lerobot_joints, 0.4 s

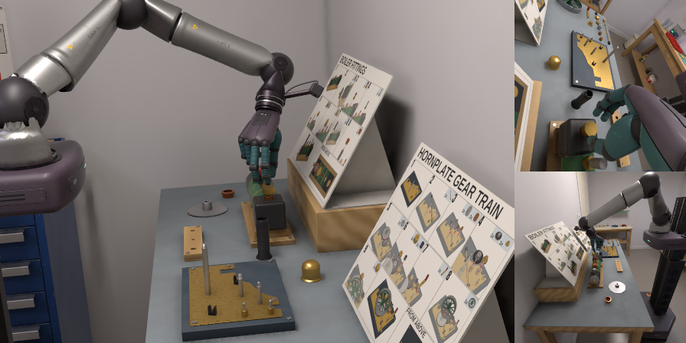R joints -49 62 -49 75 15 81 123, 538 99 149, 0 1 -100, -48 -88 -1, 30, tips 14 24 124, 24 70 125, 6 70 126, -10 42 59, -22 40 54. Torso joints 815. Base. Camera 416 -1392 584, 6 96 -27, 99 -8 -6
{"j1.pos": -48.8, "j2.pos": 62.2, "j3.pos": -49.1, "j4.pos": 75.3, "j5.pos": 14.9, "j6.pos": 81.5, "j7.pos": 123.3, "grip.pos": 32, "thumb_x.pos": 14.5, "thumb_y.pos": 24.3, "thumb_z.pos": 124.0, "index_x.pos": 24.2, "index_y.pos": 69.5, "index_z.pos": 125.4, "middle_x.pos": 5.6, "middle_y.pos": 70.0, "middle_z.pos": 125.5, "ring_x.pos": -10.5, "ring_y.pos": 41.6, "ring_z.pos": 59.1, "little_x.pos": -21.9, "little_y.pos": 40.4, "little_z.pos": 54.0, "t1.pos": 814.7, "forward.pos": 0.0, "left.pos": 0.0, "turn_left.pos": 0.0}

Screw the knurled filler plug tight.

{"j1.pos": -59.4, "j2.pos": 49.5, "j3.pos": -47.5, "j4.pos": 100.4, "j5.pos": -4.6, "j6.pos": 38.1, "j7.pos": 89.4, "grip.pos": 33, "thumb_x.pos": 14.5, "thumb_y.pos": 23.6, "thumb_z.pos": 124.0, "index_x.pos": 24.2, "index_y.pos": 70.2, "index_z.pos": 125.4, "middle_x.pos": 6.6, "middle_y.pos": 70.1, "middle_z.pos": 125.6, "ring_x.pos": -10.5, "ring_y.pos": 40.7, "ring_z.pos": 64.2, "little_x.pos": -21.0, "little_y.pos": 39.6, "little_z.pos": 58.2, "t1.pos": 814.7, "forward.pos": 0.1, "left.pos": -0.1, "turn_left.pos": 0.0}
